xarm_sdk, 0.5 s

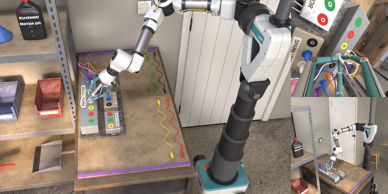R 762 -171 92, 56 -1 -83, 83 -1 56, 7, tips 0 -7 195, 8 8 199, -9 7 199. Base. Camera 682 1005 1229, -12 -71 -70, -99 15 2
arm.set_servo_cartesian([762.4, -171.5, 91.9, 145.9, 0.4, 89.3])
arm.set_gripper_position(35)
arm.move_thumb(0.0, -7.0, 195.1)
arm.move_index(8.5, 8.0, 198.6)
arm.move_middle(-9.1, 6.7, 199.3)
base.move(0.0, 0.0, 0.0)

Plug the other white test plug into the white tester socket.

arm.set_servo_cartesian([760.8, -172.5, 83.8, 146.6, 0.4, 89.2])
arm.set_gripper_position(120)
arm.move_thumb(0.0, 8.3, 189.6)
arm.move_index(-20.1, -11.8, 183.6)
arm.move_middle(21.1, -11.8, 183.2)
